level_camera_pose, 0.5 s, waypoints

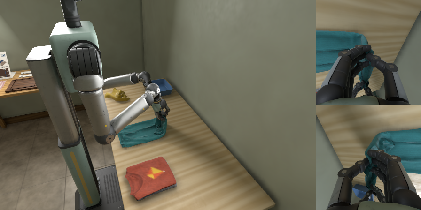R 43 737 937, 30 94 18, -90 34 -28, 0, tips 0 -6 142, 23 7 144, 0 12 147, -23 4 144. L -6 737 1074, 33 94 6, 87 -33 36, 0, tips 0 4 143, 23 -3 144, 0 -12 148, -23 -1 144. Base. Camera 897, 0 57 82, 100 0 0
R511684484530594518410534472000t500500500i500500500m500500500r500500500 L499684519533594506587467536000t500500500i500500500m500500500r500500500 B500500500

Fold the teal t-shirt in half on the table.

R504679481536591520413540471000t500505497m500492497 L492680516539592508585461535000t500493496m500511496
